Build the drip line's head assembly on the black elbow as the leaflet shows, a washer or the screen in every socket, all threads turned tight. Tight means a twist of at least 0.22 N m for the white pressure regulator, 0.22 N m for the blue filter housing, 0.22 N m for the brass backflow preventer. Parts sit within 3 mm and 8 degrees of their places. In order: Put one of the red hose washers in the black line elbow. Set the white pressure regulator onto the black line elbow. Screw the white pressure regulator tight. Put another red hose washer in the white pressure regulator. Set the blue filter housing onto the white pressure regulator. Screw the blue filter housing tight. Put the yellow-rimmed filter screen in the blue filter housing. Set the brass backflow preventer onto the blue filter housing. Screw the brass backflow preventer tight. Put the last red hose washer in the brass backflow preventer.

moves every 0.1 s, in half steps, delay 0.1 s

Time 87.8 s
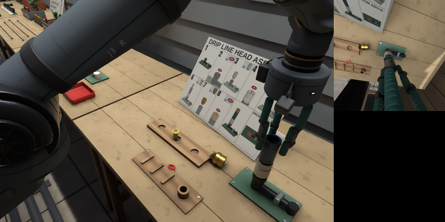C537 R563591342500600500597500526044e511498320

R499500502500394500500
R499500502500418500500
R500500500500460500500
hold
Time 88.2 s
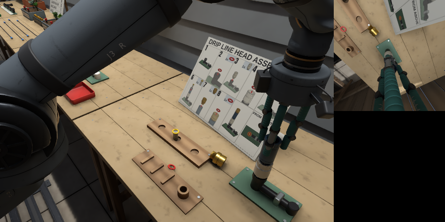C537 R562591342500600500556500583044e511498320

hold
R500500500500502500486
hold
R500500500
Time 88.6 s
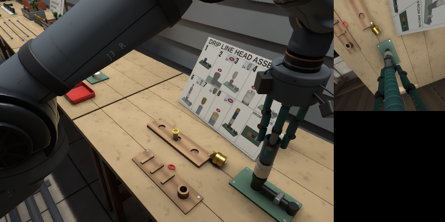C537 R562591341500600500552500585043e511498320

hold
hold
hold
R500500500500500500495
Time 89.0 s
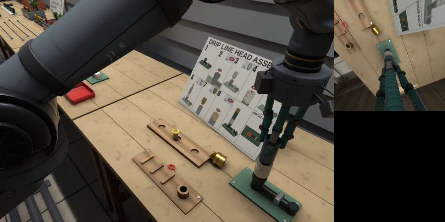C537 R563591341500600500552500585035e511498320

hold
R500500500500522500500
R500500500498564499500
R500500500498594499500
R500500500498606499500e498502499
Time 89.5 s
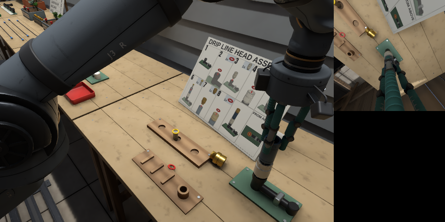C537 R563591342500600500576500565034e511498321

R500500500498606499500
R498500499498604499500
R498500499498606499500
R498500499498606501500
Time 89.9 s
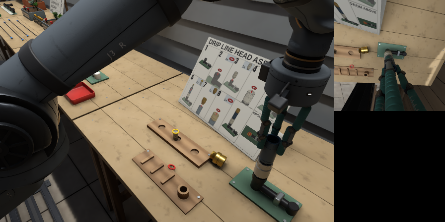C537 R563591342500600501600500493034e511498320

R498500499499606502500
R498500499498606501500
R498500499498604501500e501504502
R498500499499606502500
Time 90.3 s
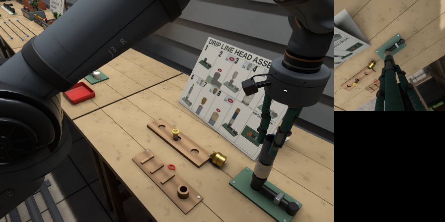C537 R563591342501600500565500424034e511497321

R498500499499606502500
R498500499499606502500
R498500499499606502500
R498500499499604502500
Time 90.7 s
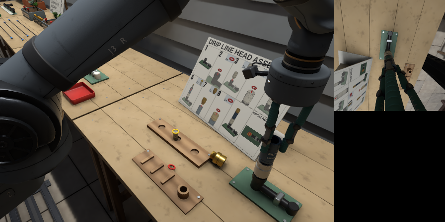C537 R563591341501600500493500400034e511496321

R498500499499606502500e502504501
R498500499499604502500
R498500499499604502500
R498500499500606500500
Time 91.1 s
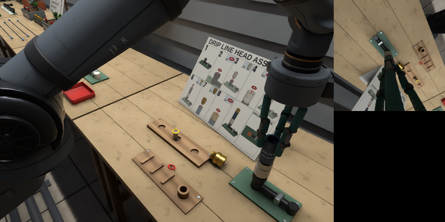C537 R563591341500600500425500434034e511496322

R498500499500606500500
R498500499500604500500
R498500499500604500500
R500500500500604500500e502502499
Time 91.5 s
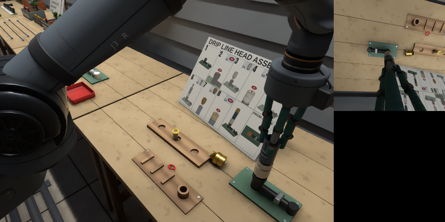C537 R563591341500600500400500507034e511495323

R500500500500606500500
R500500500500606500500
R500500500500606500500
R500500500500604500500
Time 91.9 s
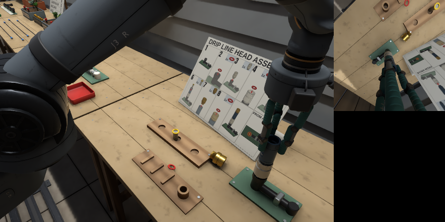C537 R563591341500600500434500575034e511495323

R500500500500582500500
R500500500500540500500
hold
hold
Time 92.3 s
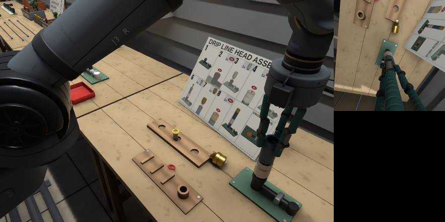C537 R563591341500600500475500597034e511494324

R500500500500500500510
hold
hold
hold
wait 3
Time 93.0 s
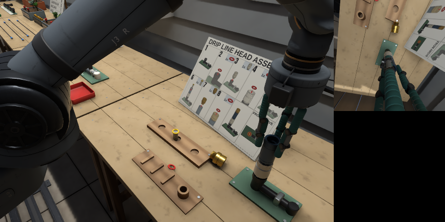C537 R563591341500600500475500597044e511494324

hold
R500500500500492500500
R500500500500454500500
R500500500500414500500
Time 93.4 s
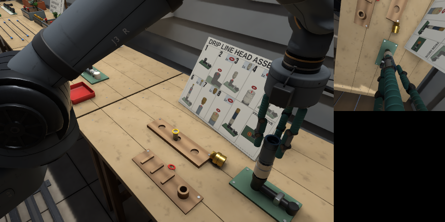C537 R563591341500600500469500595045e511494324

R500500500500392500500e500508492
R500500500500388500500
R501500498502390501500
R500500500502390501500
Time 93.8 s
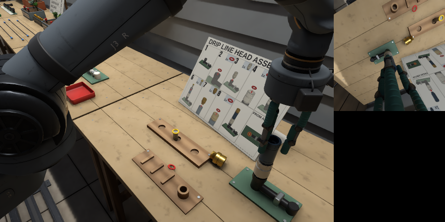C537 R563591341500600500411500545045e511495323

R500500500502388501500
R500500500500388500500
R500500500500388500500
R499500502502388501500
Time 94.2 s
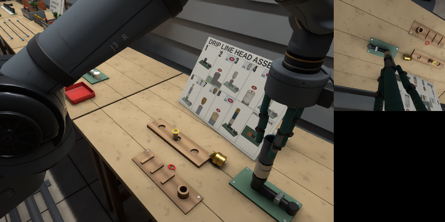C537 R563591341500600500406500465045e511496322

R500500500502390501500e498506491
R501500498502390501500
R501500498500388500500
R499500502500388500500
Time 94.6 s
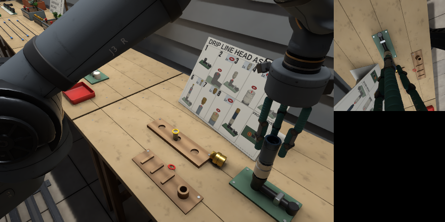C537 R563591341500600500463500407045e511497322

R499500502502388501500
R500500500502390501500
R501500498502390501500
R500500500500388500500e499508496
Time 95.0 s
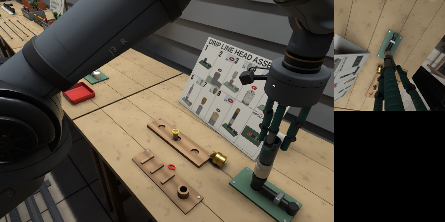C537 R563591341500600500543500410045e511497321

R500500500500388500500
R500500500500388500500
R500500500500390500500
R499502502500388500500
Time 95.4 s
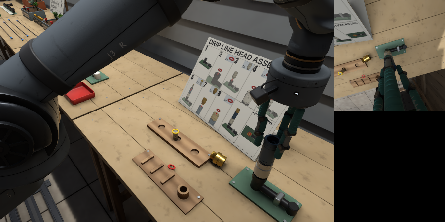C537 R563591341500600500596500472045e511498321

R499502502502388501500
R500500500502390501500
R501500498500390500500
R500500500500388500500e501506498
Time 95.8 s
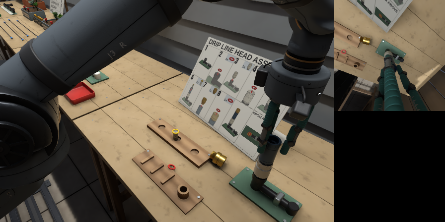C537 R563591341500600500586500552045e511498321

R499500502500390500500
R501500498500396500500
R501500498500436500500
R500500500500476500500
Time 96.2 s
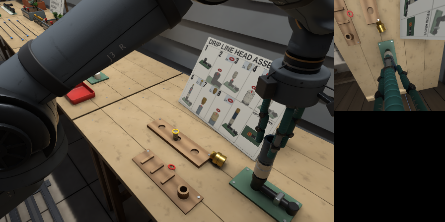C537 R563592341500600500525500597045e511498320

hold
R500498500500500500486
hold
R500500500
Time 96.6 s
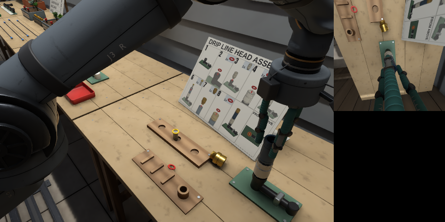C537 R562591341500600500521500598040e511498320

hold
hold
hold
R498500499500508500495
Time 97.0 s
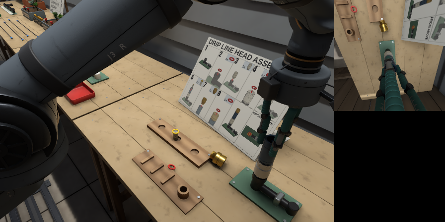C537 R563591341500600500521500598035e511498321

R498500499500546500500
R498502499500586500500
R500502500500606500500e499502498
R500502500500608500500
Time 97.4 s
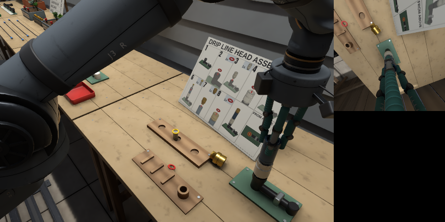C537 R563591341500600500559500580034e511498321

R500502500500608500500
R500502500500608500500
R500502500500608500500
R500502500498608499500e498502499
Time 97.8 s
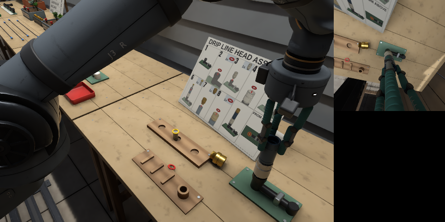C537 R563591341500600500599500512034e511498321

R500502500498608499500
R500502500500608500500
R500502500500608500500
R498502499498608499500
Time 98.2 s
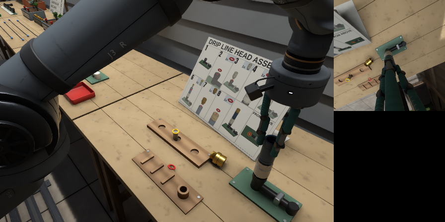C537 R563592342500600500578500437034e511498321

R498502499498608499500
R498502499498608501500
R498502499498608501500e501504502
R498502499498608501500
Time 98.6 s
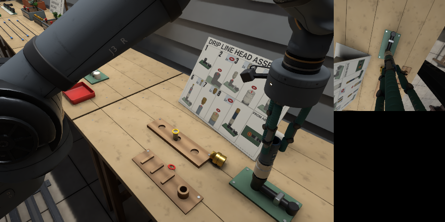C537 R563592342500600500509500400034e511497322

R498502499499610502500
R498502499499608502500
R498502499498608501500
R498500499498608501500
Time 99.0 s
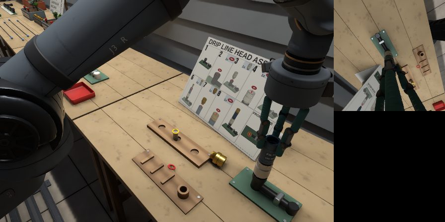C537 R563592342501600501434501425034e511496322

R498502499498608501500e499502502
R498502499499608502500
R498502499499608502500
R498502499499608502500
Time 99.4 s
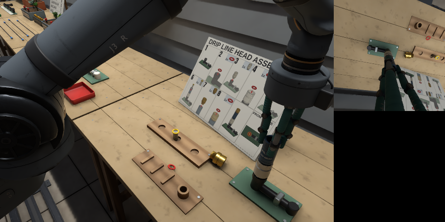C537 R563592341501600500400501496034e511496322

R498500499499608502500
R498500499499606502500
R498500499499590502500e502504501
R498500499499570502500
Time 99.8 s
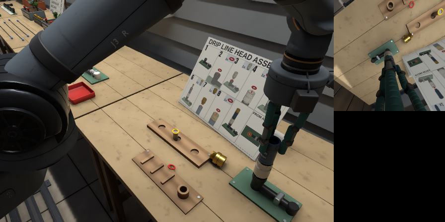C537 R563592341501600500426501567035e511495323

R498500499499542502500
hold
hold
hold
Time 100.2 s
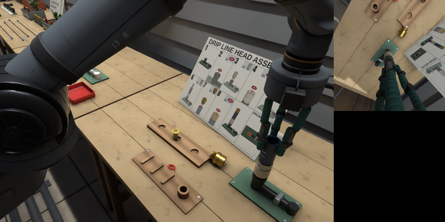C537 R563592341500600500444500583035e511495323

R498500499500504500511
hold
hold
hold
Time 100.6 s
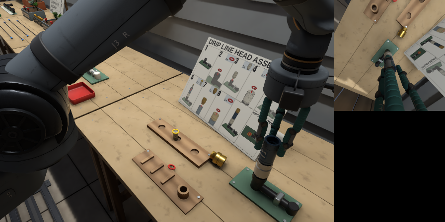C537 R562592342500600500445500584046e511495323

R502500499
hold
hold
hold
R500490500
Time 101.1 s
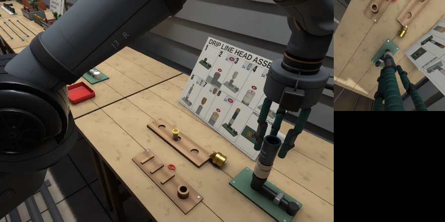C537 R562592341500600500446500584046e511495323

R500480500
R500462500
R497448503500498500500
R489444511500490500500
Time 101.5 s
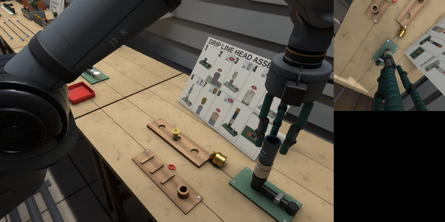C537 R563588341500600500445500584046e510493323

R475450524500478500500
R456470540499462502500
R442494553499450502500
R434518563499440502500
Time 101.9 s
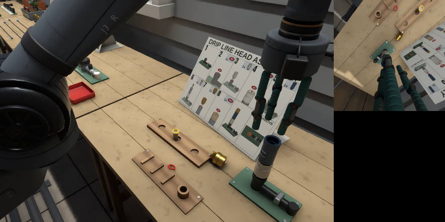C537 R557577346501600500433500574046e505487325

R429534566500436500500
R429548564500438500500
R430554562501438502500e481508532
R429560564501438502500e484516537
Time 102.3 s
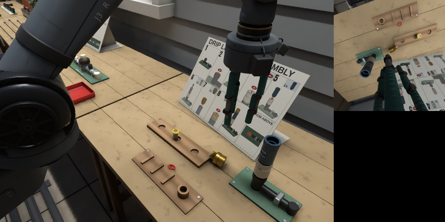C537 R543584360501600500407501536046e497484332

R431562564502438501500
R431562566502438501500
R431560564500438500500
R431560564500440500500
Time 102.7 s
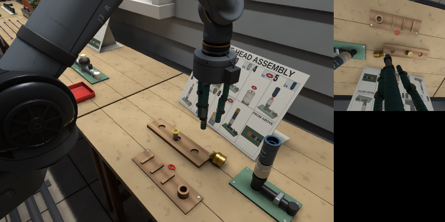C537 R527597374500600500401500490046e494488341

R432560562502440501500
R438554556502446501500
R448548548502454501500
R464534536502468501500
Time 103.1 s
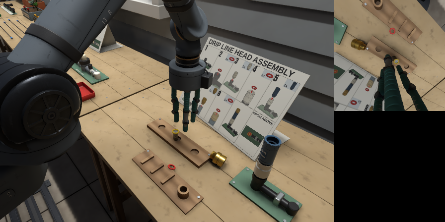C537 R513610387500600499414500448046e489494354

R478522521502480501500
hold
R498502501500498500500
hold
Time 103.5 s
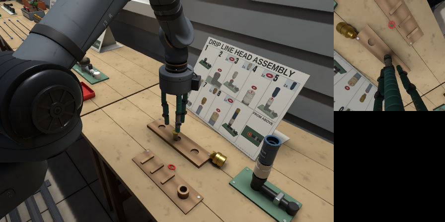C537 R507616392500600500425500434046e487497360

hold
hold
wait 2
R501502498
R501506496
